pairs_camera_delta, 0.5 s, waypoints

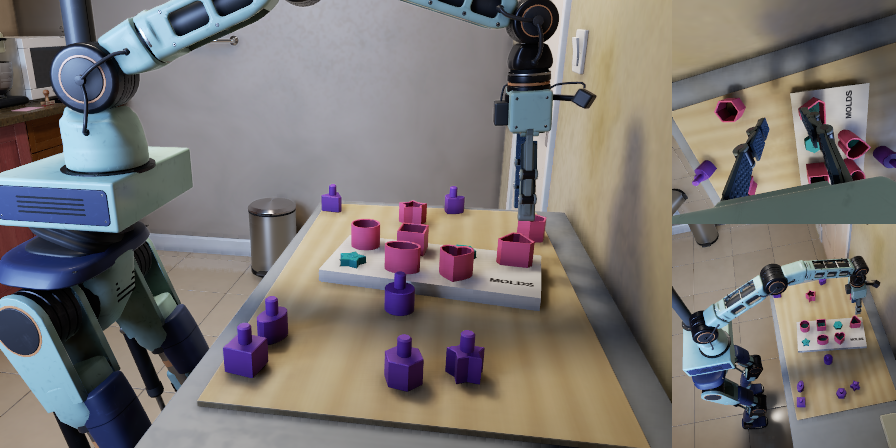R 309 -37 952, 7 94 32, -19 33 -92, 57. Base. Camera 1251, -1 -95 -33

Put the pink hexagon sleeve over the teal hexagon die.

position x=+48 y=-22 z=+96 rotation rx=-0.7 ry=-11.9 rz=-12.2 grip=+5 | base forward=+0 left=+0 turn_left=+0.0
